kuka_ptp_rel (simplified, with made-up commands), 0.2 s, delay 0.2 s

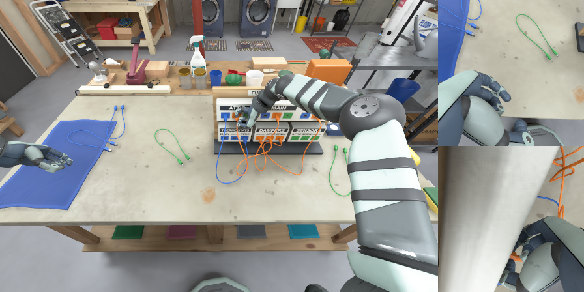R joints 112 24 41 59 23 -48 109, 675 -156 204, 55 75 -38, -40 -17 -90, 0, tips 9 30 90, 16 49 92, 5 38 55, -9 35 49. L joints 147 12 -49 97 -70 -41 47, 439 315 305, -28 -75 -59, -75 -22 63, 19, tips 14 -17 90, 14 -62 91, 5 -36 63, -8 -34 56. Torso joints 825. Base. Head -8 49. Camera 133 -12 676, 65 -10 -75, -15 -99 0

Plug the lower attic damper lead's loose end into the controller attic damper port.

R: PTP_REL {A1 2.55, A2 3.20, A3 -0.02, A4 6.33, A5 0.81, A6 2.82, A7 -0.29}
R: GRIP(14.3)
R: SET_thumb({thumb_x 0.1, thumb_y 0.2, thumb_z -1.1})
R: SET_index({index_x -0.5, index_y 1.6, index_z -0.3})
R: SET_middle({middle_x 0.0, middle_y 0.0, middle_z 0.9})
R: SET_ring({ring_x 0.0, ring_y 0.1, ring_z 1.0})
L: PTP_REL {A1 -4.05, A2 0.88, A3 1.38, A4 0.76, A5 -0.73, A6 3.65, A7 -9.85}
L: GRIP(19.2)
